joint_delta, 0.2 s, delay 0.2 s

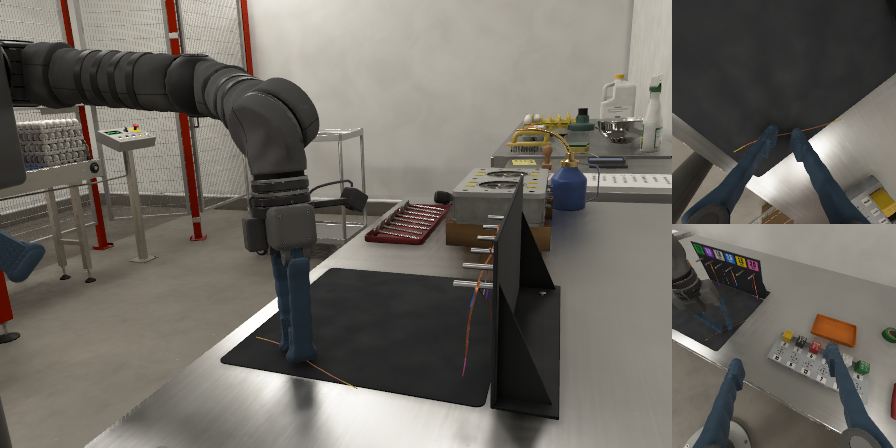R joints 41 91 -41 140 71 -60 -128, 495 -332 193, 74 18 -65, 36 -92 17, 124. L joints 84 -1 -97 55 -116 88 61, 630 -76 18, 7 -11 -99, 51 -85 13, 20. Camera 805 -610 299, -22 95 -25, 98 21 -5

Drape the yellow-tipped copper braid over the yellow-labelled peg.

R500501500499499503498500 L506427460379519572421487
